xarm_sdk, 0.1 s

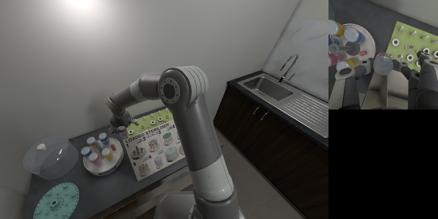R 547 416 222, 20 17 -96, 67 -74 0, 44, tips 0 -35 176, 30 98 175, 0 32 178, -30 94 176. Base. Camera 22 155 905, 71 -1 -70, -2 -100 0
arm.set_servo_cartesian([547.4, 415.9, 222.2, 179.7, -15.4, 41.9])
arm.set_gripper_position(243)
arm.move_thumb(0.0, -34.9, 175.7)
arm.move_index(30.3, 97.9, 175.3)
arm.move_middle(0.0, 31.9, 177.6)
arm.move_ring(-30.3, 94.3, 176.2)
base.move(0.0, 0.0, 0.0)

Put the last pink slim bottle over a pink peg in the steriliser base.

arm.set_servo_cartesian([513.0, 449.8, 226.0, 179.8, -15.0, 42.0])
arm.set_gripper_position(161)
arm.move_thumb(0.0, -25.5, 172.8)
arm.move_index(30.3, 95.9, 175.3)
arm.move_middle(0.0, 17.7, 173.6)
arm.move_ring(-30.3, 94.1, 176.3)
base.move(0.2, 0.0, 0.0)
